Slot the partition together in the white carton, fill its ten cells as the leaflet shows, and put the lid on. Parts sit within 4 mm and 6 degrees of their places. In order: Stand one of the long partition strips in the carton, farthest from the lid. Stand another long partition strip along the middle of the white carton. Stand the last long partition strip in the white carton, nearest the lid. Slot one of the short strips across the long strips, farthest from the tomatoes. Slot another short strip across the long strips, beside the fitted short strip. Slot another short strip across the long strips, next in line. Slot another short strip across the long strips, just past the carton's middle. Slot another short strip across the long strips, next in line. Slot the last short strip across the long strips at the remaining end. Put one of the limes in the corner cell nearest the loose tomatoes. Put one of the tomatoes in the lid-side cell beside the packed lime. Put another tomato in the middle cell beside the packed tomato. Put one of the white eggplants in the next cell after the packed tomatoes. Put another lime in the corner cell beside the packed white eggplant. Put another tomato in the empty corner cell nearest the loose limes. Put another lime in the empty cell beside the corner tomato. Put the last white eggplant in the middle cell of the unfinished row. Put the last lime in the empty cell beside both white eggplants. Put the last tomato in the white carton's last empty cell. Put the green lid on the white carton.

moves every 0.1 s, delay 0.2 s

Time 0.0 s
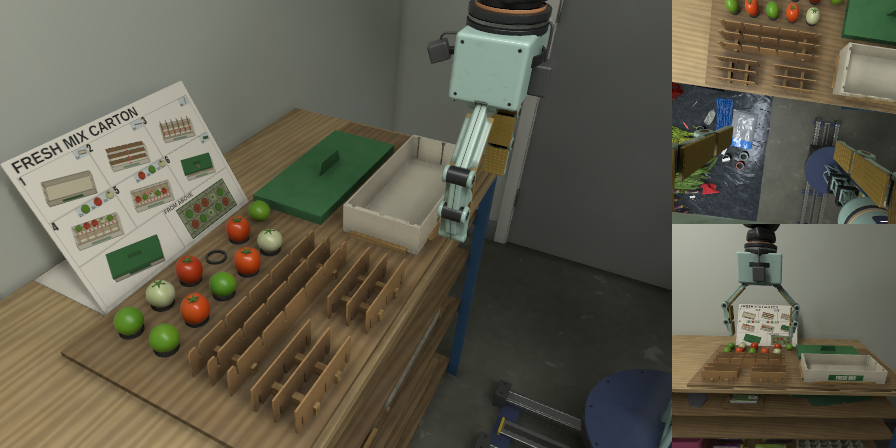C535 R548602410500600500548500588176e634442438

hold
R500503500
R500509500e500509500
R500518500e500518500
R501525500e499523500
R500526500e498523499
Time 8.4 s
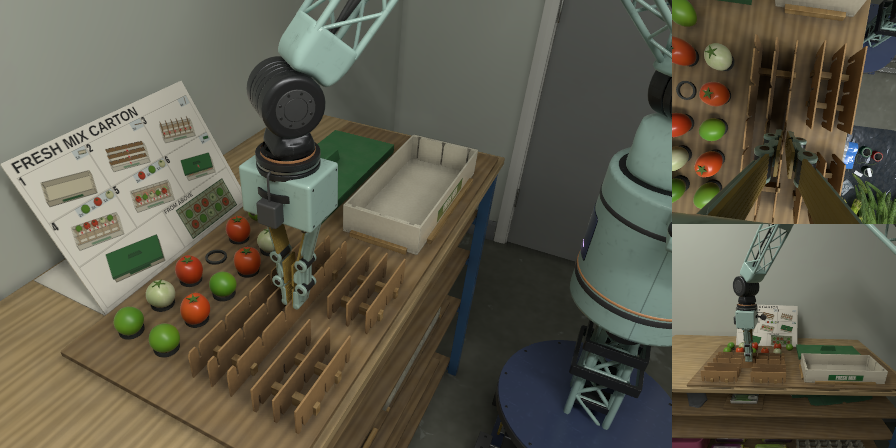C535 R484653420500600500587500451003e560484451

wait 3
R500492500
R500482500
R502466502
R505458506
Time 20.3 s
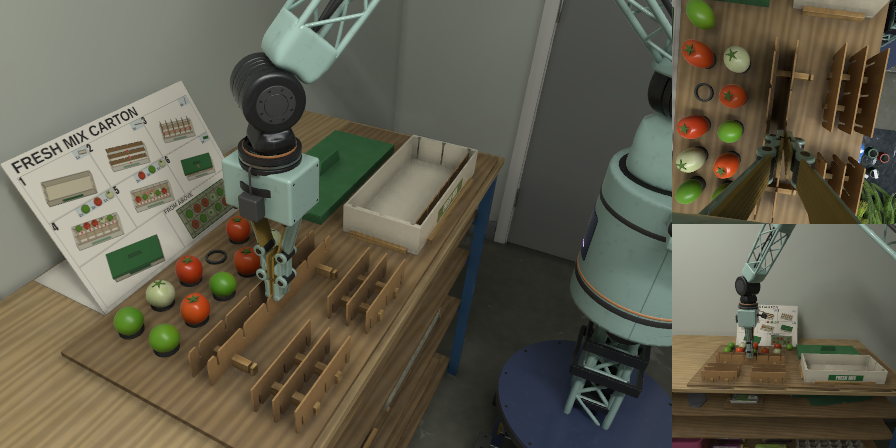C535 R476652424498600501587502452002e557485453

R513459518
R522467530501500499500
R529480539
R533487543
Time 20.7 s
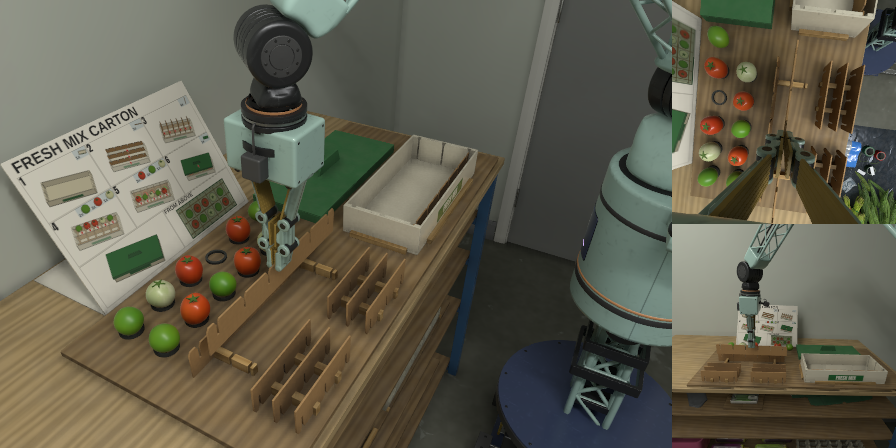C535 R478636428497600501587503451002e566476458

R533495544
R534498545
R534500545
R534500546502500498500
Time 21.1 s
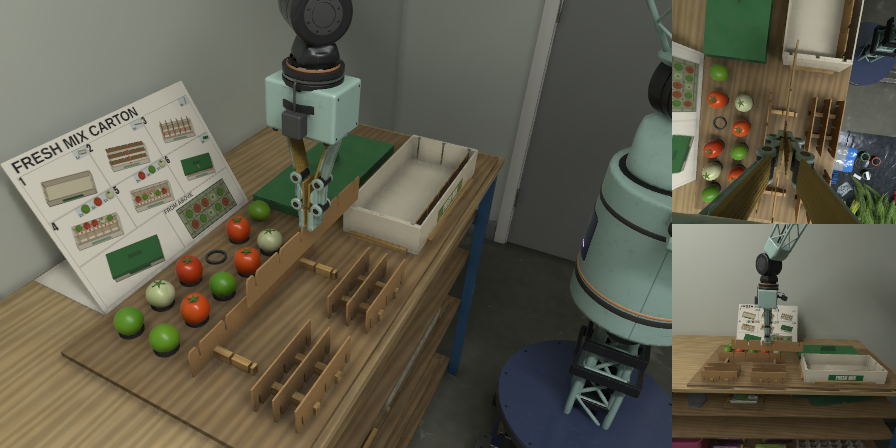C535 R492630445496600500587503451002e577464468

R534500545
R533500545
R533500545502500498500
R534500545
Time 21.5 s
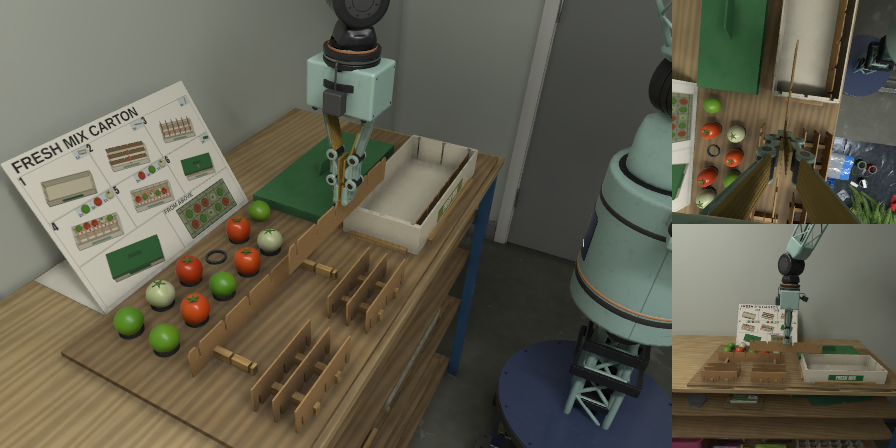C535 R506630464497600500587503452002e585457478

R534500545
R534501545502500498500
R534501545
R534501545
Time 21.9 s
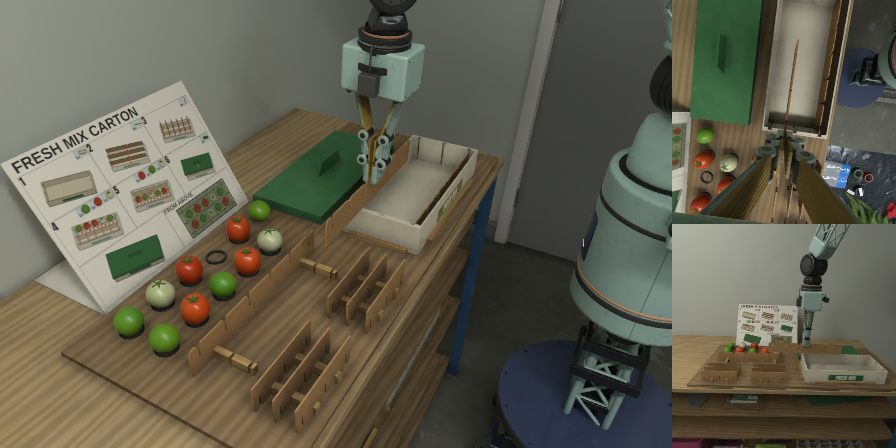C535 R520629483497600501587503452002e594451488

R534500545503500498500
R533501544
R530504539
R525508533
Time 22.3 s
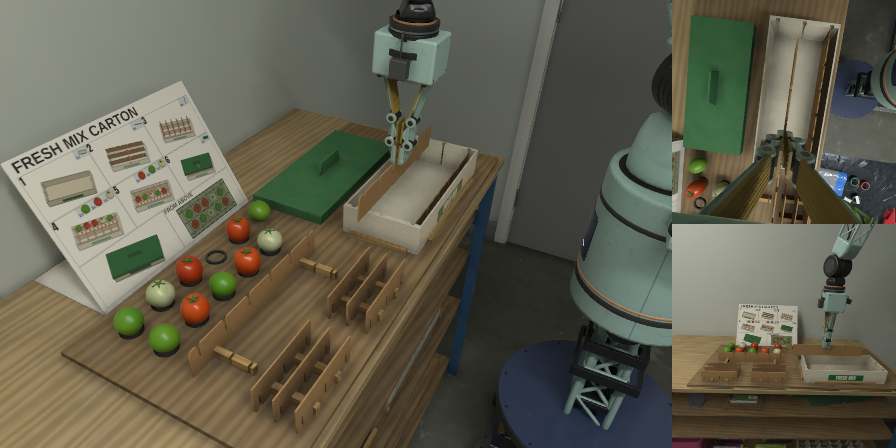C535 R534630502497600501588503452002e602447498

R515511520
R507511509
R502507502
hold
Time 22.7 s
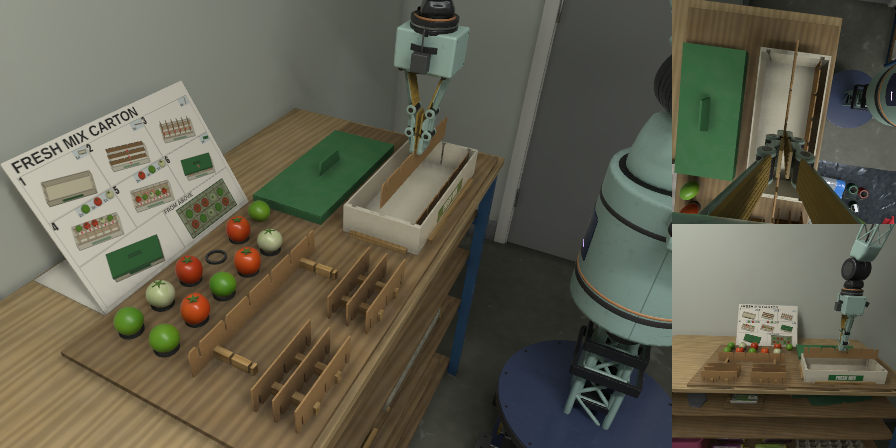C535 R545632516498600501588502452002e605446505

R500500500
hold
hold
hold
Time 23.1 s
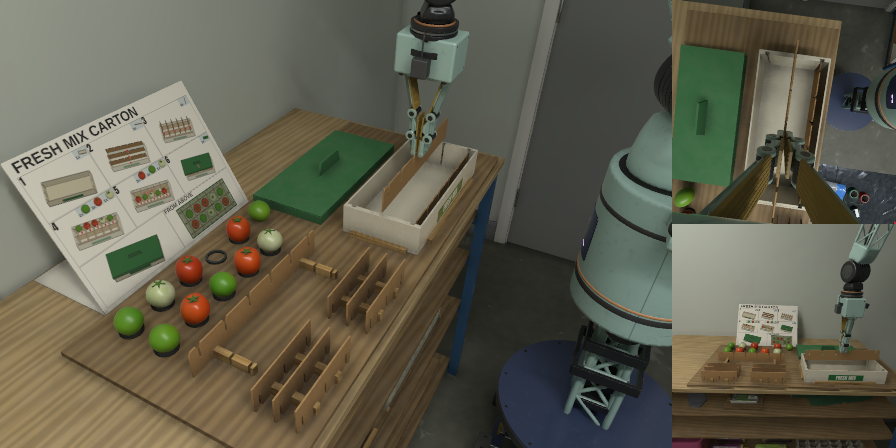C535 R545634516499600503588502452002e603446505

hold
R501501500
R501502499
R501504499
R500505499
R499505499
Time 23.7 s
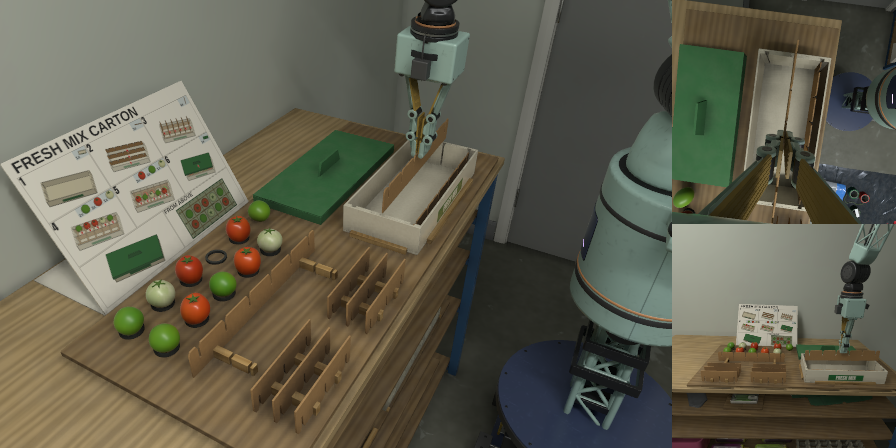C535 R545635516499600503588502452002e603447505

R499504499499500500500
R500505500498500501500
R500506501
R500508501498500501500
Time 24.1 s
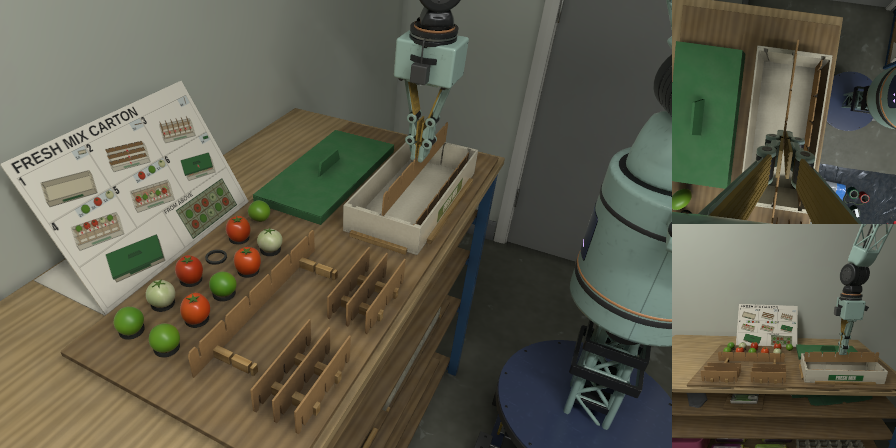C535 R545637515499600503588502452002e601448505

R500511500
R500516500
R500519500
R500521500
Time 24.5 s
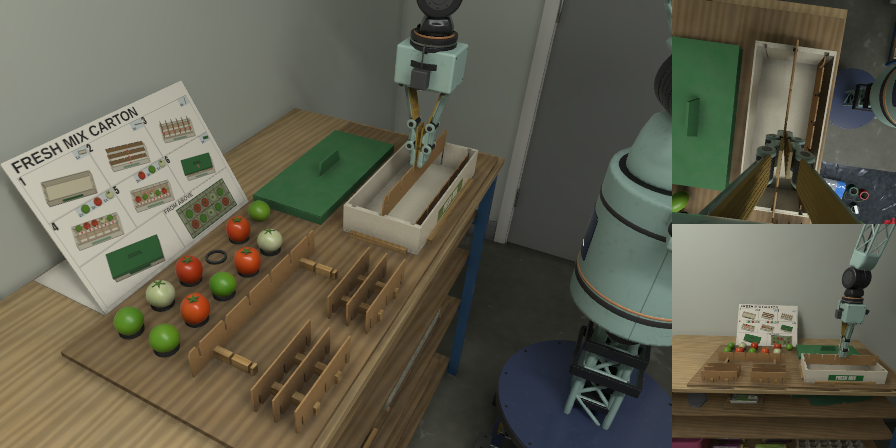C535 R545641516498600500588502452002e598449507

R501522500
R501517500
R501511500
hold
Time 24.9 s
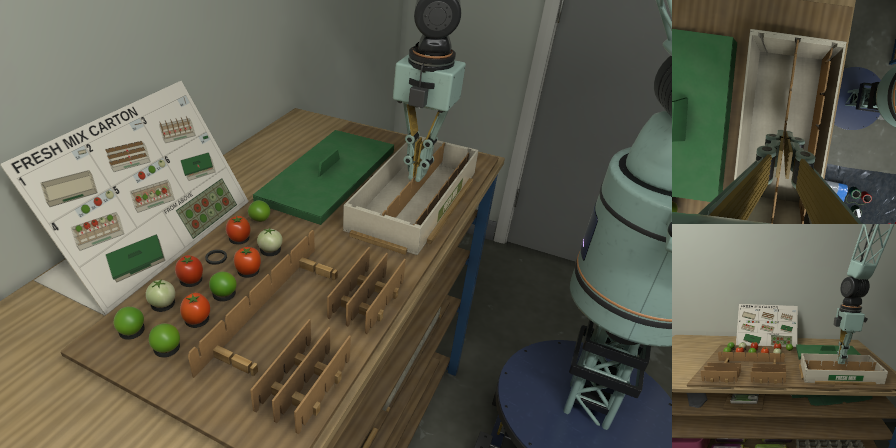C535 R545650516498600501587502452002e589454509

hold
hold
hold
R500500500500500500510
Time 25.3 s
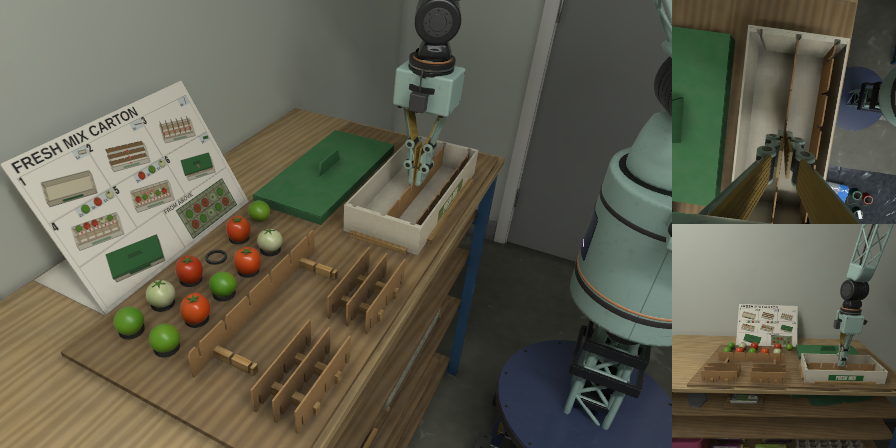C535 R545652516498600501588502452002e586456509

R500500500500500500506
hold
hold
hold
hold
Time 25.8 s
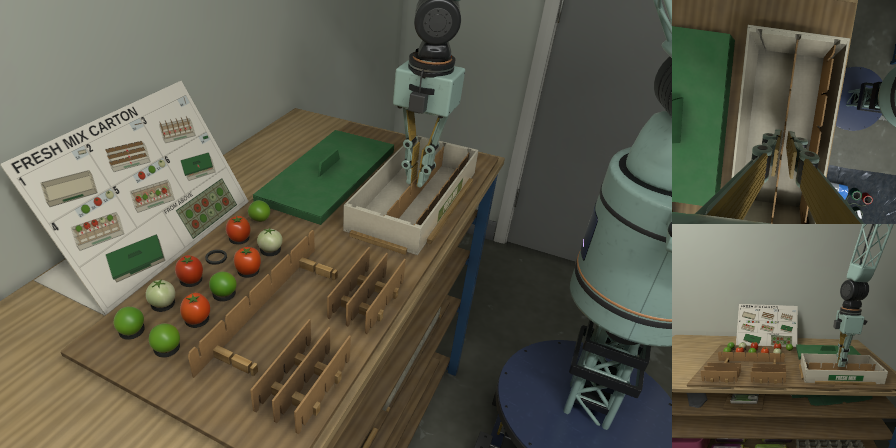C535 R546652516498600501588502452012e586456509

R500491500
R499482498500500500506
R492475490
R483475481
R473483470
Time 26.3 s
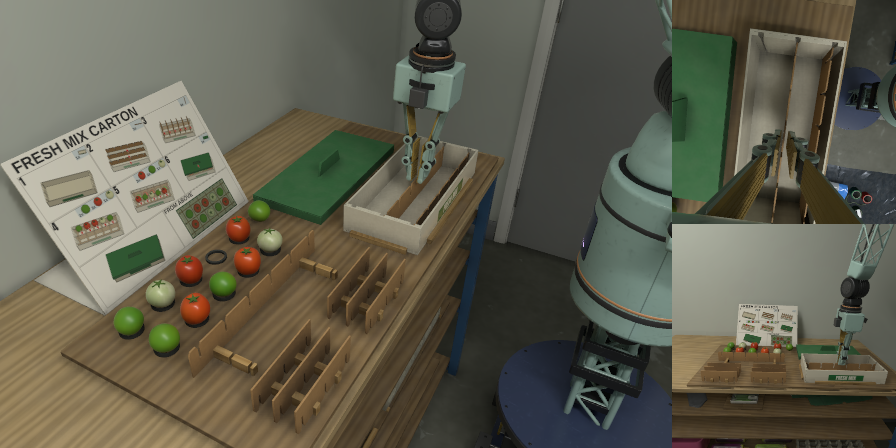C535 R545648516498600501588502452012e590454508

R466492461
R461499456
R461500456
R462500456
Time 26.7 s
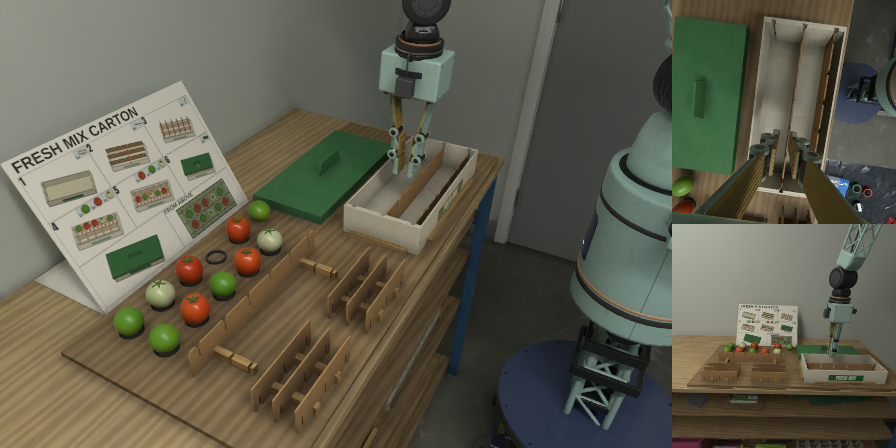C535 R535640504498600501588502452018e592452500

R461501455
R462501456
R461501457
R461501456
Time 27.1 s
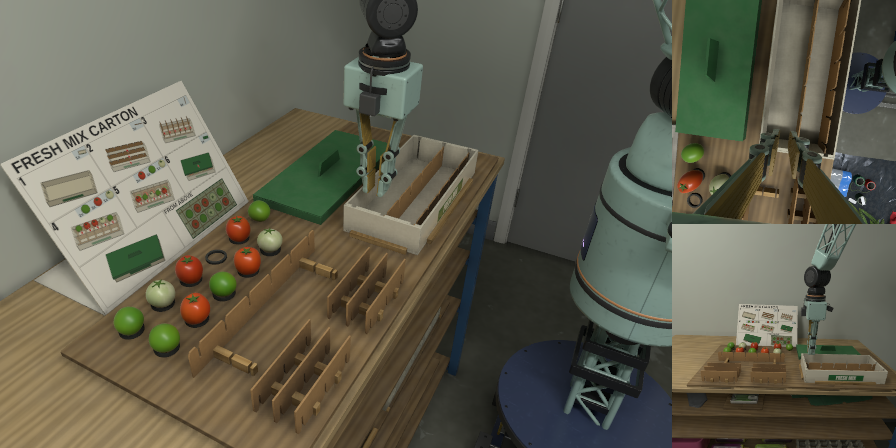C535 R519640485499600502588502452018e584457488

R461501455
R462501456
R461501456
R461501456
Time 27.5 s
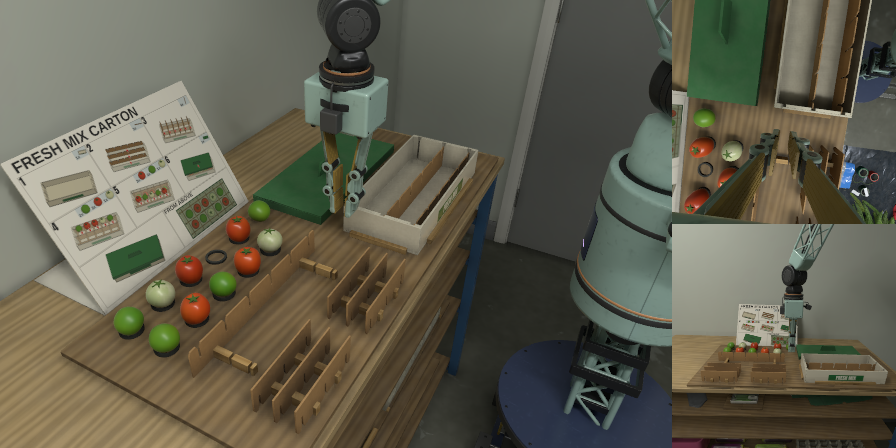C535 R502640467500600502588501452018e575464478

R461501456
R461501456499500502500
R462502456
R465504460
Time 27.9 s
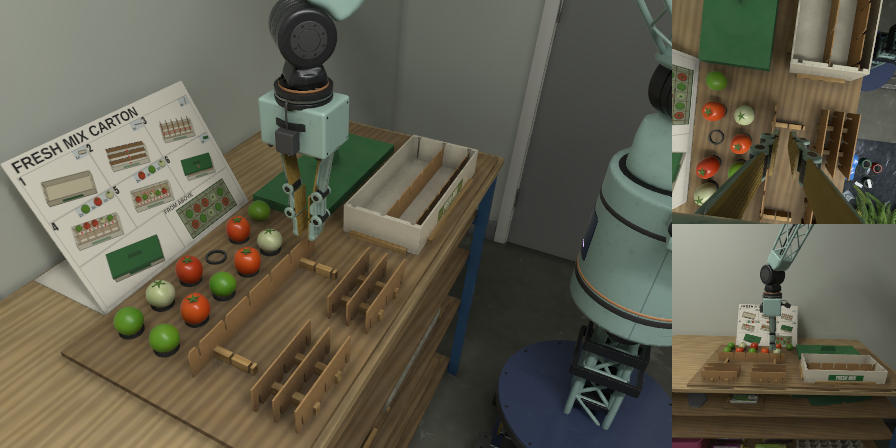C535 R486640449500600502588501452018e567472468

R470505467
R479507477
R489509487
R496506496
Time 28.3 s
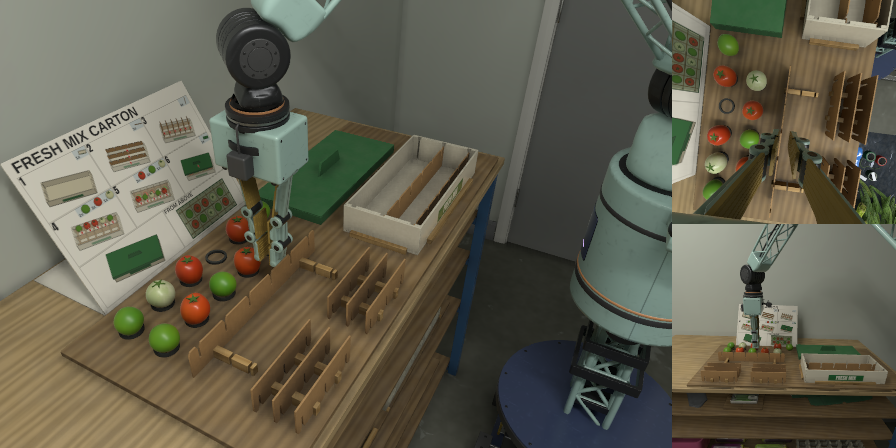C535 R471641432500600503588501452018e559482458

R499503500
hold
hold
hold
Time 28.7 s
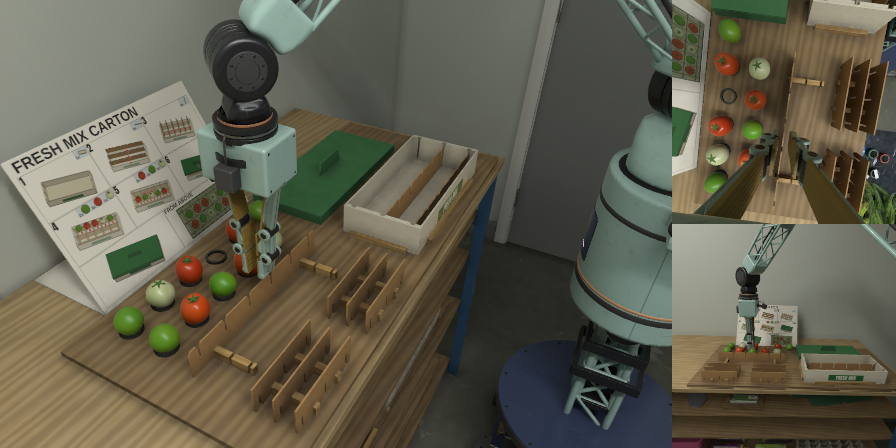C535 R468643429499600502588502452018e557485457

hold
hold
R500504500
R500508500
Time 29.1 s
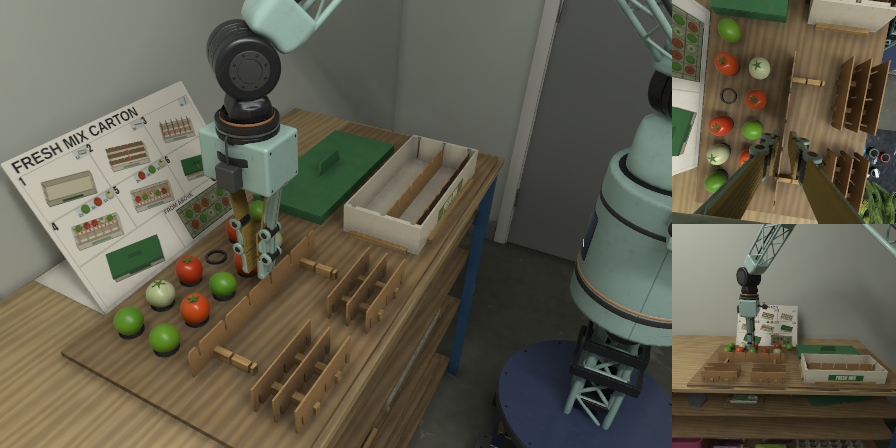C535 R468643429498600501588502452018e557484457

R500513499
R500516499
R499516500
R499513500
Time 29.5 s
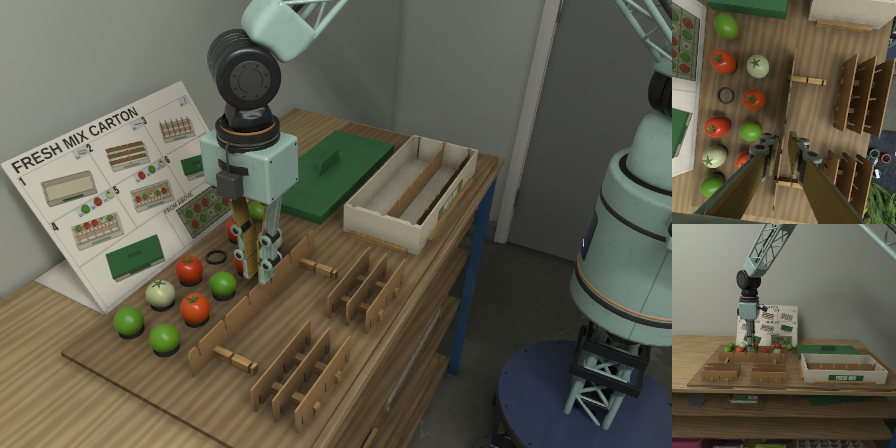C535 R468647429498600501588502452018e556486456

R500509500
R501506500
R500503500
hold
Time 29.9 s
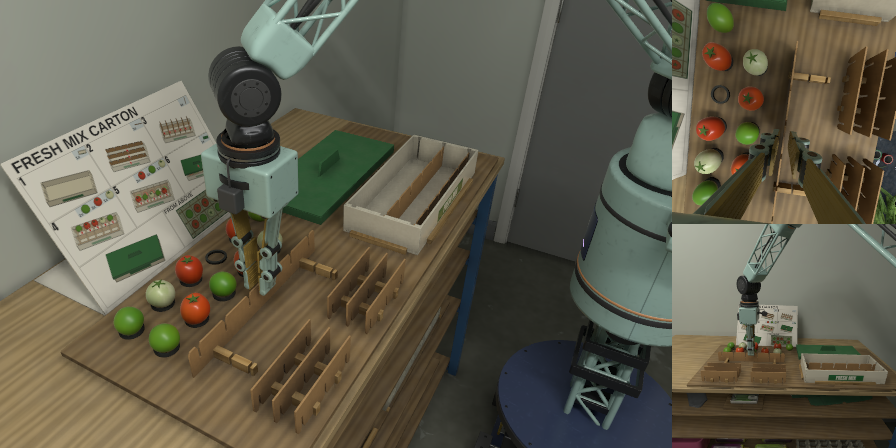C535 R468652429498600501588502452018e553489456

hold
R500500500500500500482
hold
hold
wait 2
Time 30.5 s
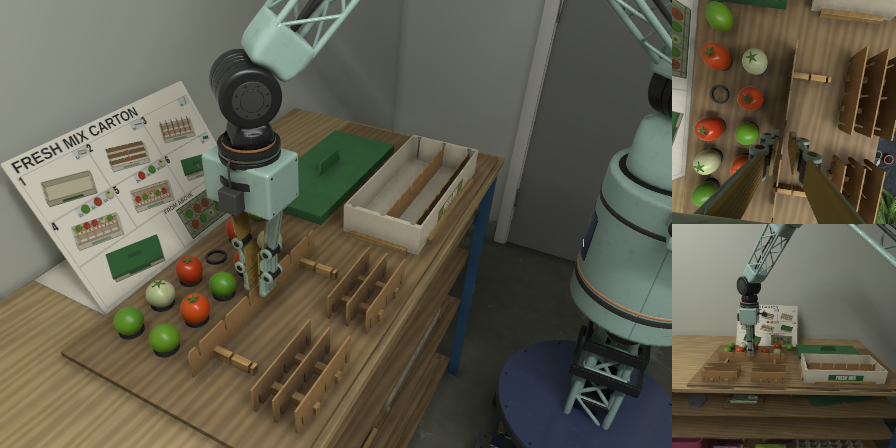C535 R468653428498600501588502452018e553489455

hold
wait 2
R500492500
R500482501
R502467502
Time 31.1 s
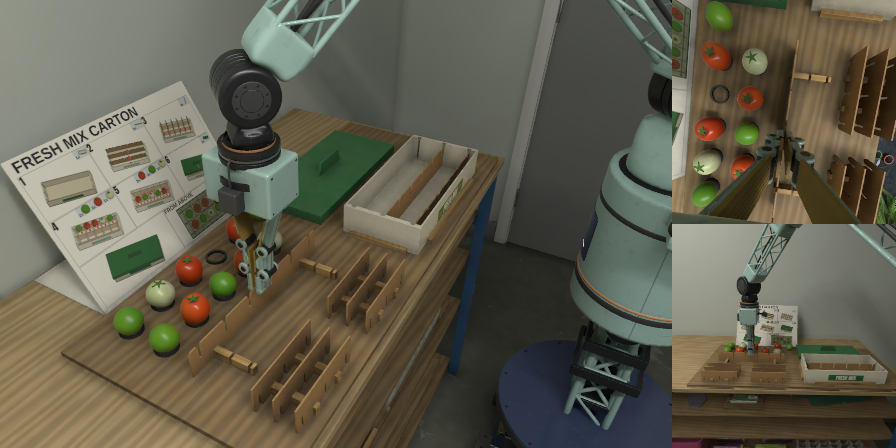C535 R468653428498600501588502452002e553489455

R504459506500500499500
R513459518
R520468531
R527479540
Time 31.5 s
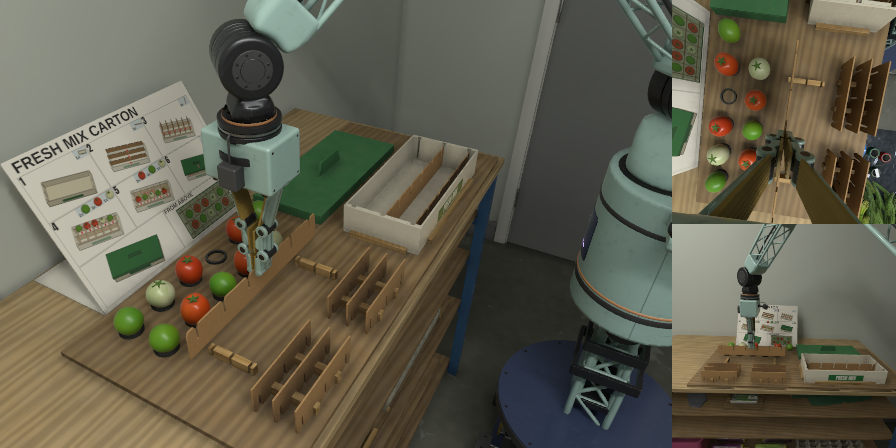C535 R469641430497600501588503452002e559482458

R529487545
R530494546
R531497547
R531499547502500498500
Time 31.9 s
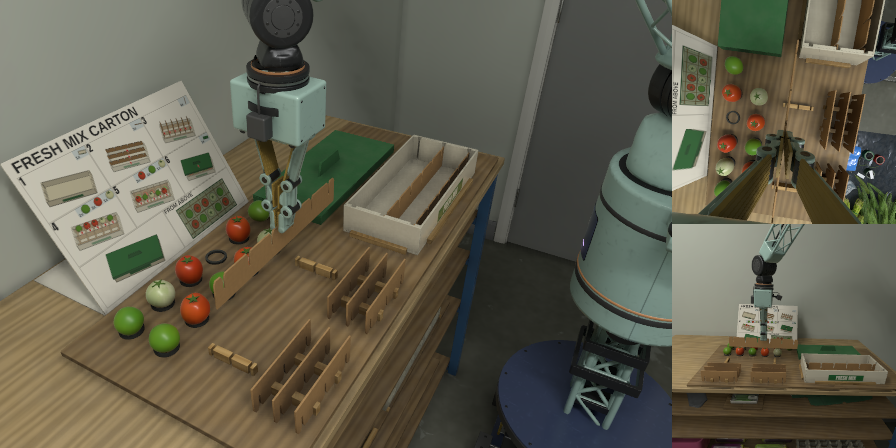C535 R479630445497600500588503452002e569470468

R531500547
R531501546
R531501546502500498500
R531500546
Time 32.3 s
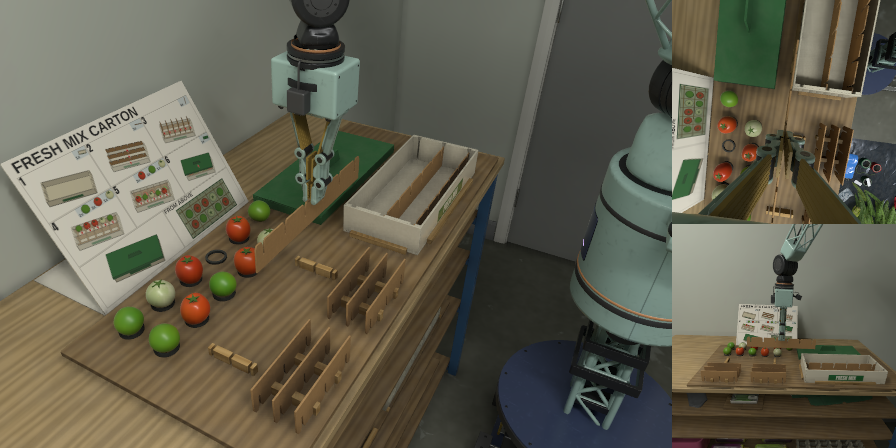C535 R492630465497600500588503452002e577462479

R531500547502500498500
R531500547
R531501547503500498500
R531501547
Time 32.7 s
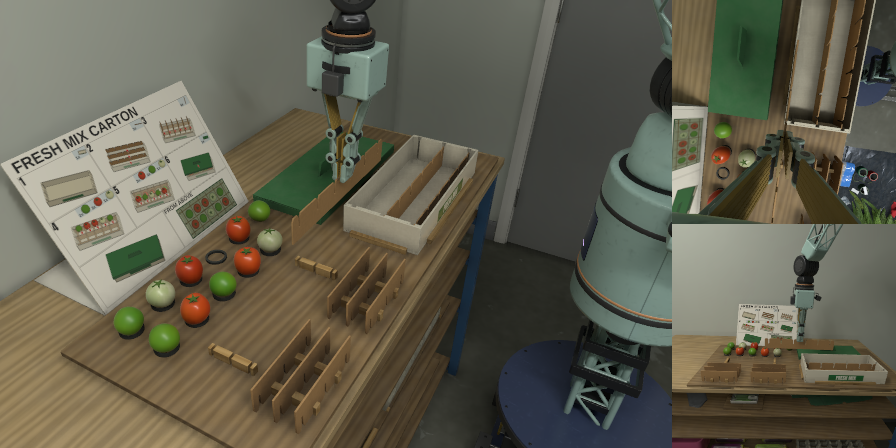C535 R505630484498600500588502452002e585456489

R530500546
R531500546
R530501545
R527504541
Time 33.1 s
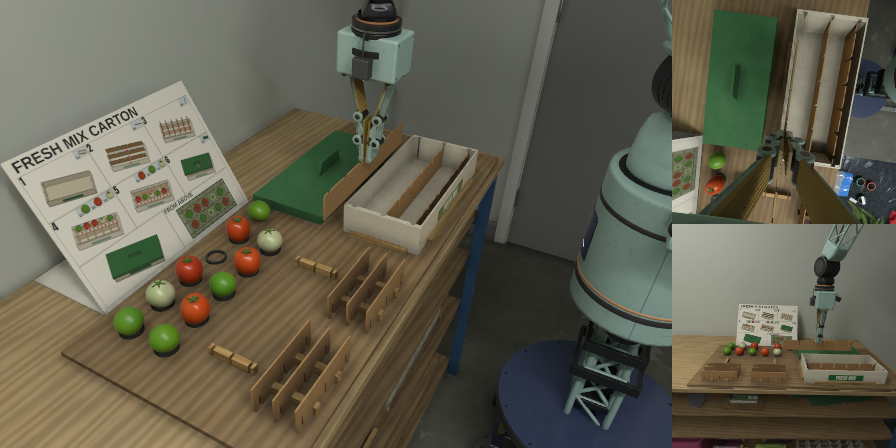C535 R518630504498600501588502452002e592452499

R522508534
R514511521503500498500
R506511510
R501507502
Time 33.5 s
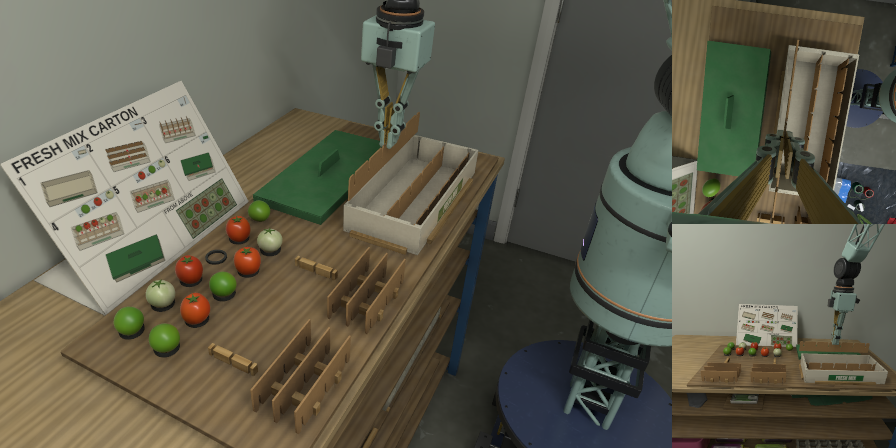C535 R530631521498600501588502452002e597450508

R500503500501500499500
hold
hold
hold
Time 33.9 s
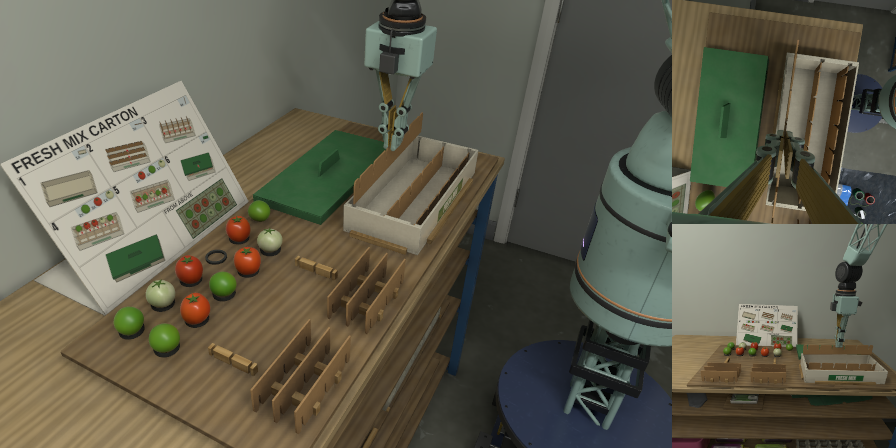C535 R531634523500600504588502452002e595451509

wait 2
R501501500
R502501501
R501503501
R500505500
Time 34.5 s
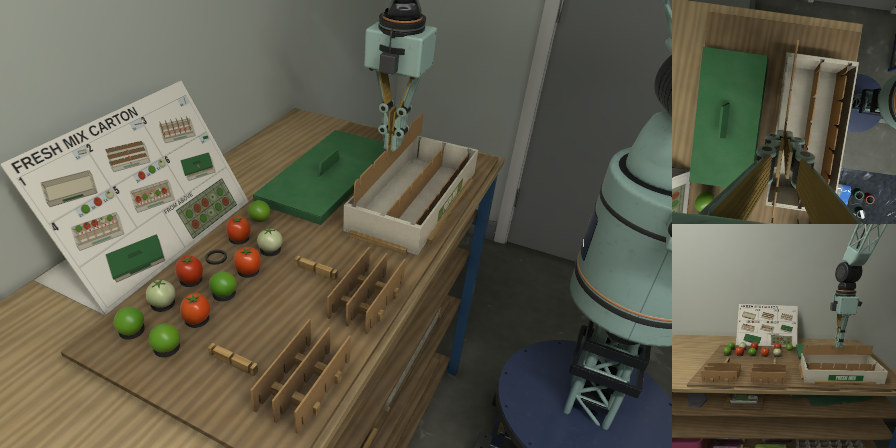C535 R531634523500600503588502452002e595451509

R500506499
R500504498499500501500
R500504499
R500505501498500501500
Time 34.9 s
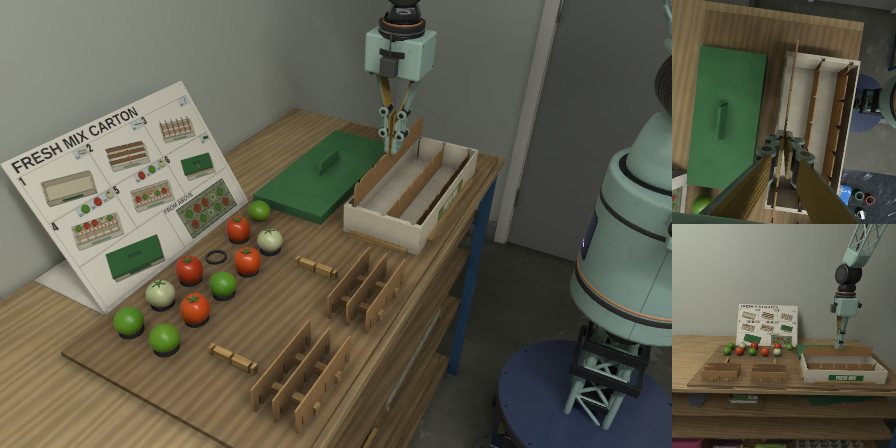C535 R532636523500600503588502452002e593452509

R500508501
R500511501
R500516500
R500519500
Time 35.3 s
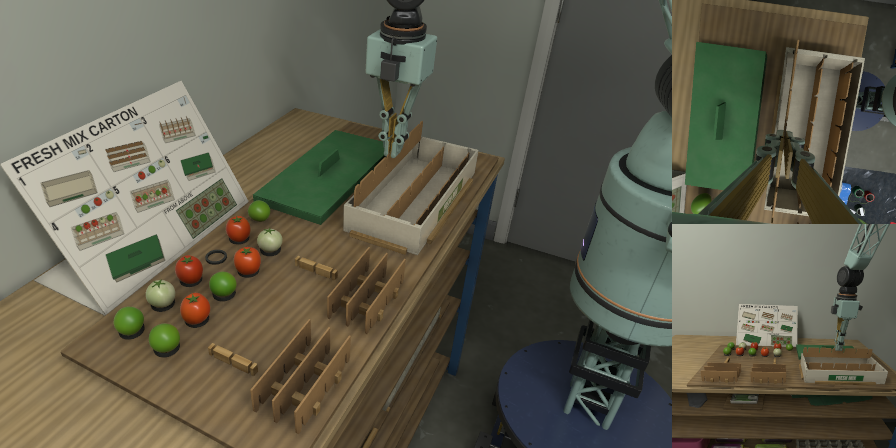C535 R532639524499600501588502452002e592453511

R501518500
R501516500
R501513500
R501509499
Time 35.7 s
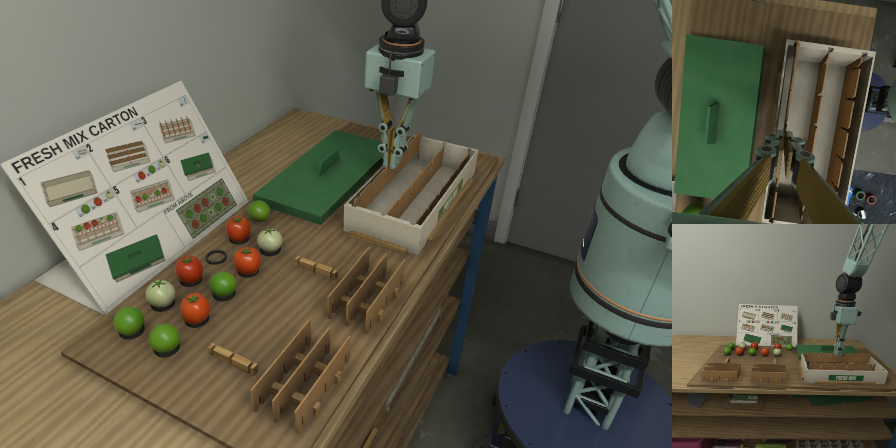C535 R532647524499600501588501452002e586456512

R501505499
hold
hold
hold
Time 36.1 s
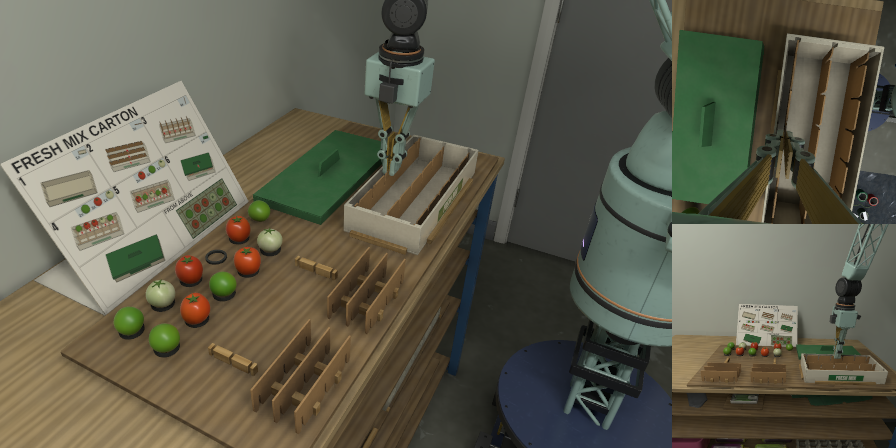C535 R532650524498600501588502452002e582459513

R502501499
R503500498500500500510
R503500498500500500506
hold
hold
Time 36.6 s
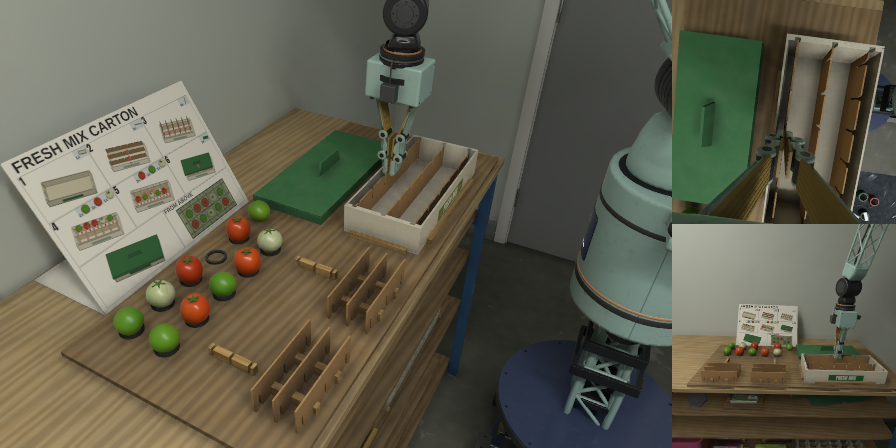C535 R532650524498600502588502452004e583458512

R500500500
hold
hold
hold
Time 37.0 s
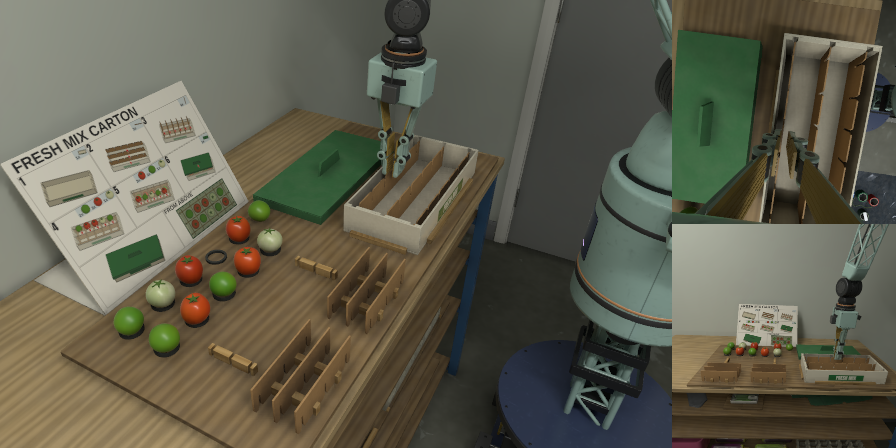C535 R532650523498600501588502452012e583458512

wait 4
R500493500
R500485498500500500506
R497478489
R493477477
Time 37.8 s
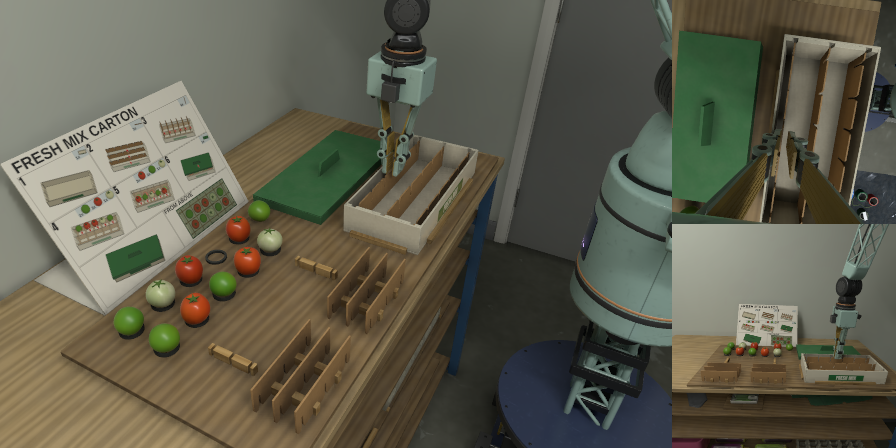C535 R532648523498600501588502452012e584458512

R489484463
R487492453
R486498449
R486500448
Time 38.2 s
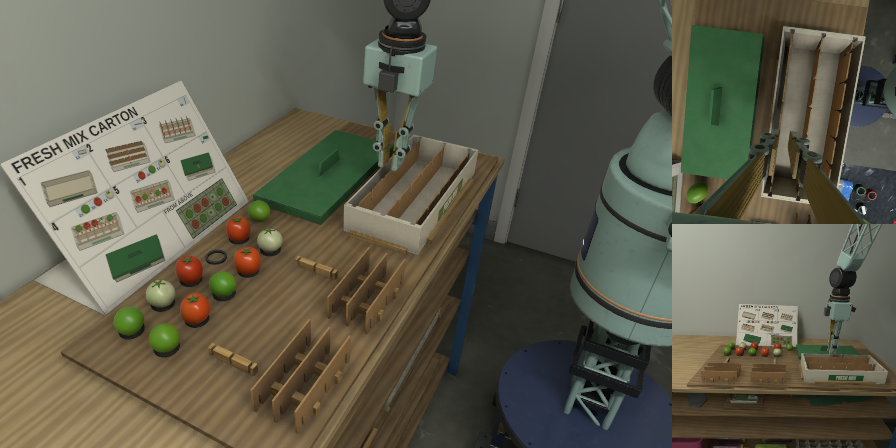C535 R529640512498600502588503452018e590453505

R486501448498500500500
R485501448
R486500449
R486500449
